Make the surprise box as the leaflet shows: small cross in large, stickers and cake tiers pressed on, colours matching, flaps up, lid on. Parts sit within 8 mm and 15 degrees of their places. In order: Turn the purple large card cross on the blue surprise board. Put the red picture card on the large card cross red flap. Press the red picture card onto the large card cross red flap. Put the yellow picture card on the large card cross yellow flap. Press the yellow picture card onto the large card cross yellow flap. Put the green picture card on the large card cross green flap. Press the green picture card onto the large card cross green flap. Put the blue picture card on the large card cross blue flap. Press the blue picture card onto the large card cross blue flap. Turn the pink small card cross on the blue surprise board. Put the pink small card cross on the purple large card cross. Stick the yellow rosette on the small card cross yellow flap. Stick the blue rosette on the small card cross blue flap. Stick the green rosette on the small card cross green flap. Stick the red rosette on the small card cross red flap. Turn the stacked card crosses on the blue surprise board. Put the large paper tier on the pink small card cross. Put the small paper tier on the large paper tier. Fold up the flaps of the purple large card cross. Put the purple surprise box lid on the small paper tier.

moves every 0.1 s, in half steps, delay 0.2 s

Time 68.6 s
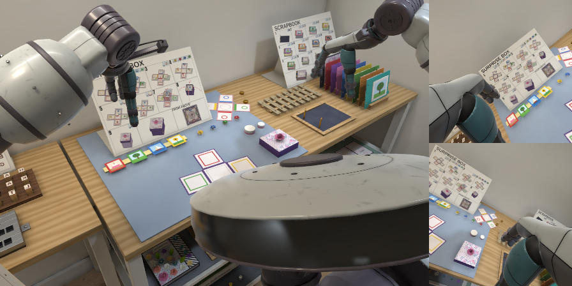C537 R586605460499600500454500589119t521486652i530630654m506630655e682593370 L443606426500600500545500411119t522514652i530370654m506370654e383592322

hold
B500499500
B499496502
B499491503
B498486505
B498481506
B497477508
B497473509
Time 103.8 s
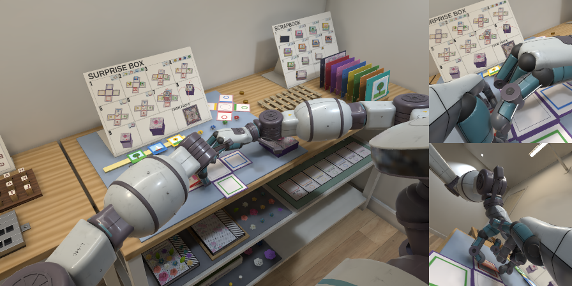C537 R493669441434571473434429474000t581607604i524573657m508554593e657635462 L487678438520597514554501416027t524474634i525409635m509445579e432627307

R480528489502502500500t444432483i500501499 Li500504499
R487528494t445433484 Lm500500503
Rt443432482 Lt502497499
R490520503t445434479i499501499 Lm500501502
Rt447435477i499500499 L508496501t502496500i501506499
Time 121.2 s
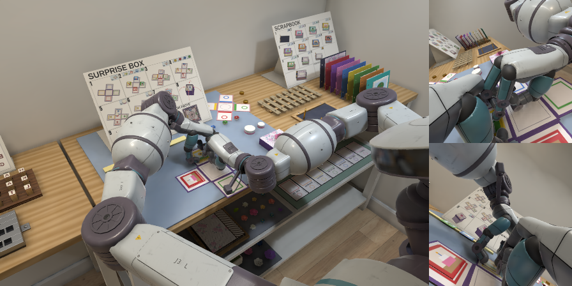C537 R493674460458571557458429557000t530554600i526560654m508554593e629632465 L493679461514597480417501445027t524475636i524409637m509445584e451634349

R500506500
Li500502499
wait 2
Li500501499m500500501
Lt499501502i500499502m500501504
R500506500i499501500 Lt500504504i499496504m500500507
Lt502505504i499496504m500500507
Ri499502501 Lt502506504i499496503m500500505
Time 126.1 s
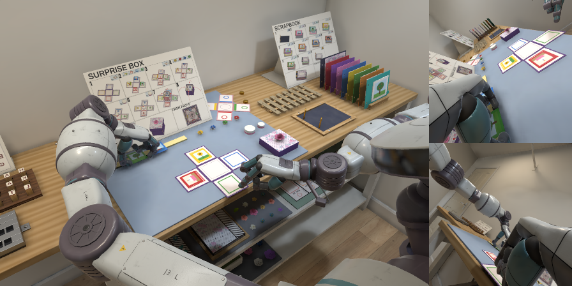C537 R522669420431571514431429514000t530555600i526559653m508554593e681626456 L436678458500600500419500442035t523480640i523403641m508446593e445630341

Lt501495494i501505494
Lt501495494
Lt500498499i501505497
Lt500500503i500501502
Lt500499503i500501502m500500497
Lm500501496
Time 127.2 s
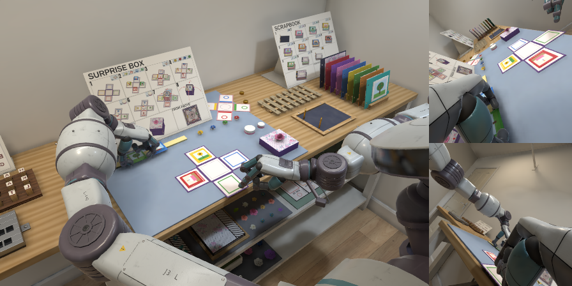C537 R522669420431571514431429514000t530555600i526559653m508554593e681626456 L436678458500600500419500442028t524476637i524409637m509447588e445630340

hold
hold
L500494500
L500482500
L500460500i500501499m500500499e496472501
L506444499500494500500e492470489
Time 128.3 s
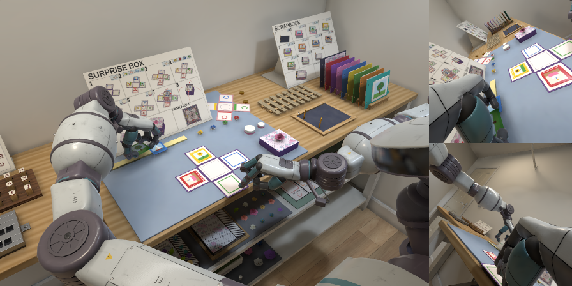C537 R522670420431571514431429514000t530555600i526559653m508554593e681626456 L442668456500600498436499423027t523475636i524409636m509445584e440625332

L556502480503434495500t501497497e480436432
L554502480503438495500
L550500481503440495500t500495498i500504499
L548502483501440496500m500500499e499452480
R500500500 L550500485502440498500e503450495
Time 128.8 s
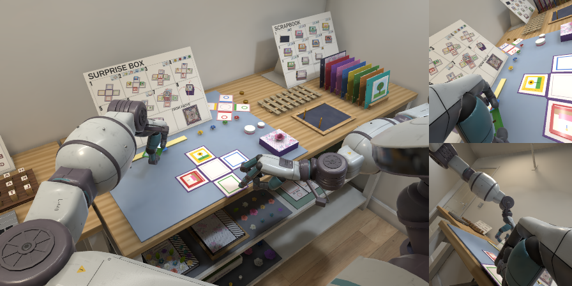C537 R523669420431571514431429514000t530555600i526559653m508554593e681626456 L456667451503600500488500401027t524475634i525409635m509445584e433609314

L550498485502440498500e505462503
L554504480500436498500m500500499e506482517
L558496482502430498500e513478535
L564498479502424500500m500500499e517480550
L571500476502416500500e526482573
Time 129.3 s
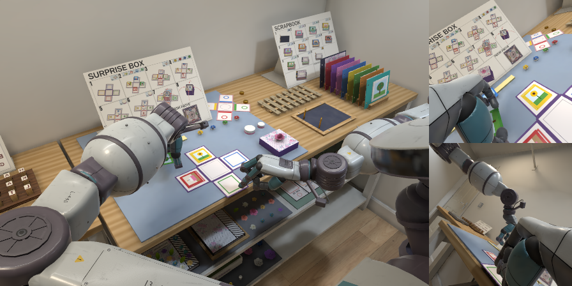C537 R522669420431571514431429514000t530555600i526559653m508554593e681627456 L469667447505600503541501409027t524475634i525409635m509445583e434600312

L577502475500410500500m500500499e538484598
L581500475500406500500e550482614
L583502472500404500500e560492623
Re500498500 L583500474500404500500e574468625
L583502474498406500500e594432624
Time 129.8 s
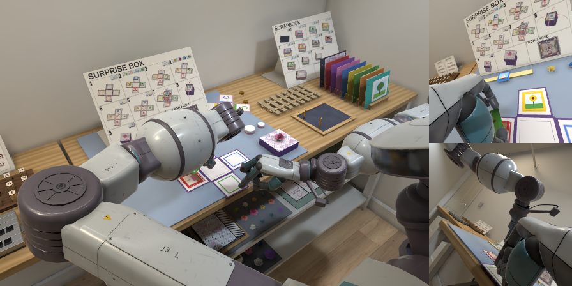C537 R522669420431571514431429514000t530555600i526559653m508554593e681627456 L487667441503599510593501462027t524474634i525409635m509445582e441596330

L578498477498410502500e602402607
L572498478498420502500e601406589
L554504482496438503500e584430565
L539508489496456501500t500497499e575428544
L527522492496470499500m500500501e598396537
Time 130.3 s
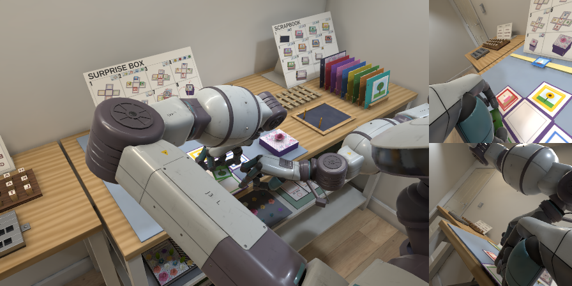C537 R523669420431571514431429514000t530555600i526559653m508554593e681626456 L506667435494599512593501536027t524474634i525410635m509445581e461581357

L520534495498482498500e626370533
L512534496498490500500i500503499e617396528
L504520497498494500500m500500501e565450515
L498506500e519486503
Lm500500501e500500500
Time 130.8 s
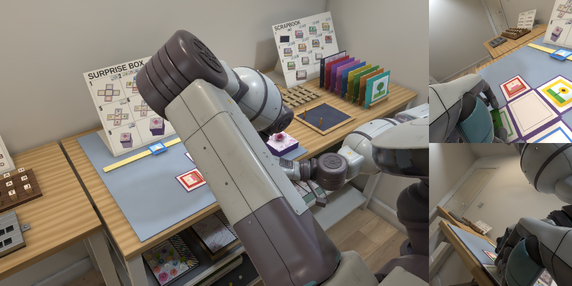C537 R523669420431571514431429514000t530555600i526559653m508554593e681626456 L511674433491599510584502554026t524474634i525410635m509445582e486557366

hold
hold
hold
hold
L502500500
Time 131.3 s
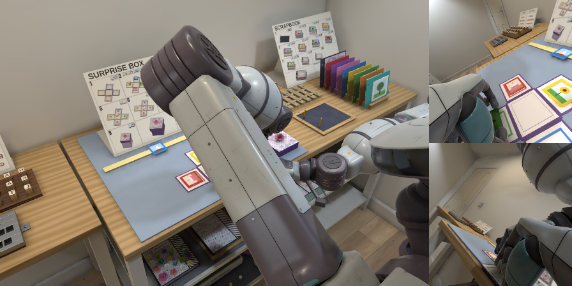C537 R522669420431571514431429514000t530555600i526559653m508554593e681626456 L510674433491599509584502555026t524474633i525409635m509445583e489555367

hold
hold
hold
L498512502e513496506
R498502502 L499522504500498500500e524494513
R491510519 L499528506500496500500e530494516
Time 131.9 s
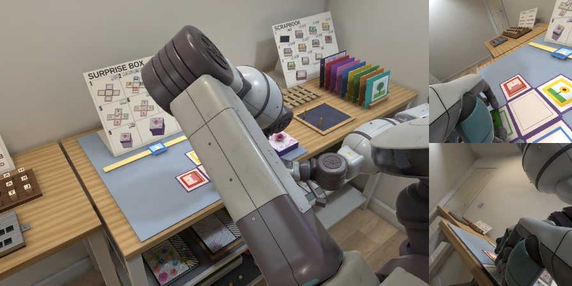C537 R522669420431571514431429514000t530555600i526559653m508554593e681626456 L511674433491599509584502555026t524474633i525409635m509445583e489555367

R483518535 L499524506e528496514
R481524537 L499518504e518498510
R485526524 L498506502e506498503
R492524513 Le500500500
R497524506 Li501504499
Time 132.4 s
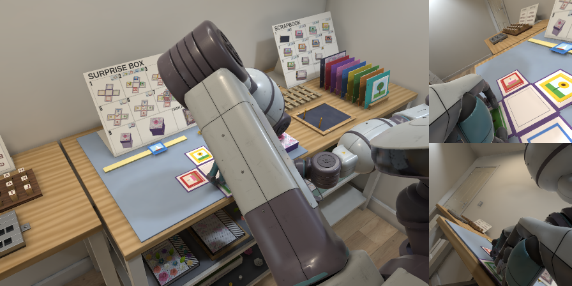C537 R520672424431571514431429514000t530555600i526559653m508554593e679628456 L510680434491599509583502556026t524474633i525409635m509445583e495554370

R497518505 Lt501497500i501505499m500500497
R497514505
hold
Lt500496499m500501498
Lt500497499i500504499
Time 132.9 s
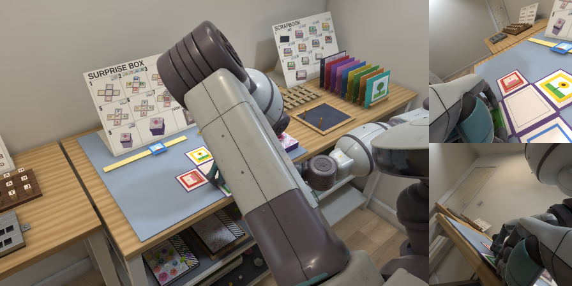C537 R519676426430570515431428514000t530555600i526560654m508554592e679631456 L510680434492599509583502556027t524474634i525410635m509444584e494554370

Ri500498499
Li500503499m500501500
Ri501497499m501501501 Lt500498500i500503500m500501501
Ri500498499 Lt499500502i499499503m500500502
Lt500504505i498495505m500503506
Ri500497499m500501501 L502502500t501506506i498494506m500501506
Lt501507505i498493505m499500506
Lt501508504i499494504m499500505
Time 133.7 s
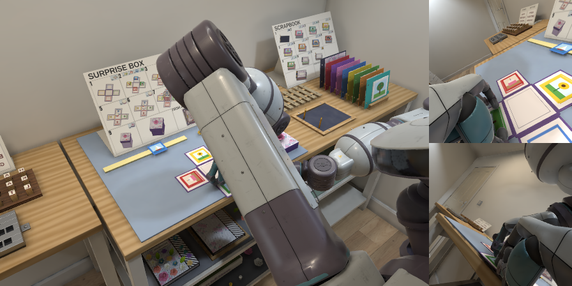C537 R519676426430570515431429514000t530555600i526560654m509554592e679631456 L510679434492599509583502556027t524474636i524408638m509444586e495554370

Rm499501502 Lt501508502i499494503m499500505
Ri501496499 Lt500509502i499494502m500501505
Lt499508502i499494502m500502504
L502512502t497507502m500503504
R496510503i500498499 L502510502t496507502i499494502m500503502
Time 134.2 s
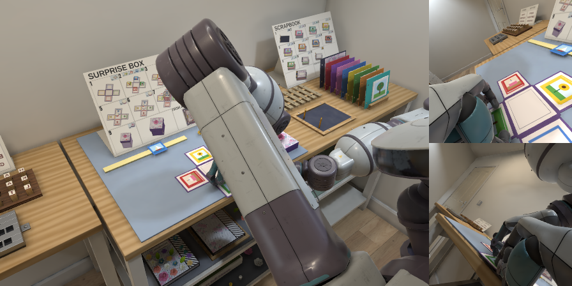C537 R519676426430570514431429514000t530555600i526560654m509554593e679631456 L510678434492599509583501556034t525479639i523405642m508443594e494553369

L500508502t495506501
Ri500498499 L500508500t494506501i499495500m500502500
Ri501496498m499500499 L500506500m500501497e494508503
Ri500497499 Lt496504501i499498500m500501496
Ri501496498 Lt497503500i500502499
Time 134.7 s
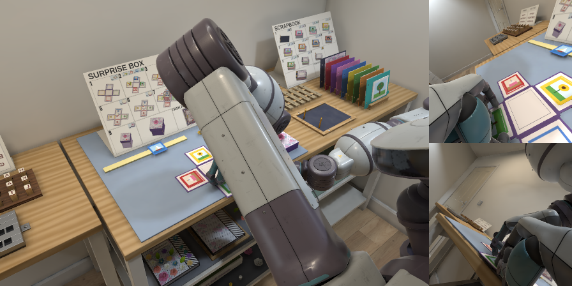C537 R519676426430570515431429514000t530555600i526560653m508555594e679631456 L510678434492599510583502556038t522481639i523400643m508446598e495553369

Rm500500499 Lt498502500i500504499m501501495
Ri501496498 Lt499501500i501504499
Ri500495498m501499499 Lt499500500m501500495
Ri501493498 L504502499t499499500i500501500m500501496
L502496500t500498500m500501496e496504501
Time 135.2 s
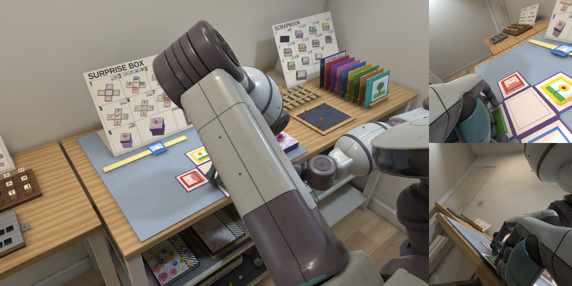C537 R519676427430570515431429514000t530555600i526559653m508555593e679630456 L510678434492599510582501557037t521482638i523403642m509447596e493554369

Ri502490496 L500484502m500501495e483508494
Ri502488495 L493458511500502500500t501498500e463512483
Rm500499499 L485436520500510500500t502500501e442520472
Ri502489495 L468444529498538500500m499499496e409540458
L448474533498568498500m499499501e379574446
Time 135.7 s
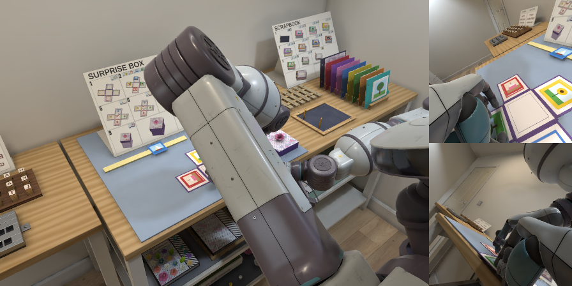C537 R519676427430570515431428514000t530555600i526557652m508554593e679631456 L509673436492599509583501556034t521480638i523403642m509447592e490556368

R498512500 L437492537498588498500t501500501m500499502e379570432
R500506498i502489495 L434498535498592500500e386568421
R505490493m500500501 L440496535500594500500
R509470489i499492496 L440498535500594500500
R510436484e510456501 L440494535500594500500e430516407
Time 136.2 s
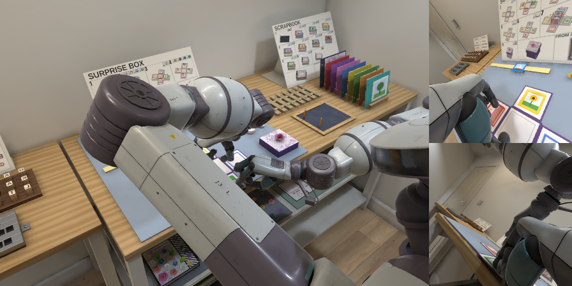C537 R519675427431570515431429514000t530555600i531554652m508554592e679630456 L497667444499600508600501496035t523480640i523403642m509446592e464569354

R512410486i496504502e514438500 L440496533500594500500e437518410
R517406504495504495500i498508504e522424495 L442496532500592502500e444524415
R520422529490508487500i499507503 L442498532500590502500e452532428
R520450556484512484500i500503501 L448498531502582500500e461530441
R520478570482512484500i500501500 L454498529502572500500
